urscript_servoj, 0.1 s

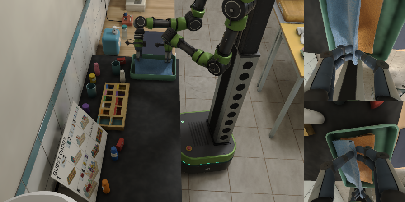R joints -1 5 93 44 -87 104, 513 -128 102, 2 8 -100, -20 -98 -8, 2, tips 0 -8 142, 12 11 145, -12 10 144. L joints -47 -2 103 28 -80 125, 326 -99 102, 2 8 -100, -20 -98 -9, 2, tips 0 9 142, 12 -10 145, -12 -9 144. Torso joints 817. Base. Camera 653 1426 1416, -10 -66 -74, -99 13 2
servoj([-0.0157, 0.0845, 1.6271, 0.7598, -1.5201, 1.8222]) # right
rq_move(252) # right
set_thumb([0.000, -0.008, 0.142]) # right
set_index([0.012, 0.011, 0.145]) # right
set_middle([-0.012, 0.010, 0.144]) # right
servoj([-0.8126, -0.0288, 1.7902, 0.4966, -1.4002, 2.1888]) # left
rq_move(251) # left
set_thumb([0.000, 0.009, 0.142]) # left
set_index([0.012, -0.010, 0.145]) # left
set_middle([-0.012, -0.009, 0.144]) # left
set_torso([0.817])
set_base([0.000, 0.000, 0.0000])

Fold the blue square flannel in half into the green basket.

servoj([0.0283, 0.0724, 1.5978, 0.7927, -1.5123, 1.7574]) # right
rq_move(255) # right
set_thumb([0.000, 0.014, 0.129]) # right
set_index([0.012, -0.009, 0.136]) # right
set_middle([-0.012, -0.008, 0.136]) # right
servoj([-0.8492, -0.0054, 1.7306, 0.4746, -1.3625, 2.2077]) # left
rq_move(255) # left
set_thumb([0.000, -0.013, 0.129]) # left
set_index([0.012, 0.009, 0.136]) # left
set_middle([-0.012, 0.009, 0.136]) # left
set_base([0.000, 0.000, -0.0002])
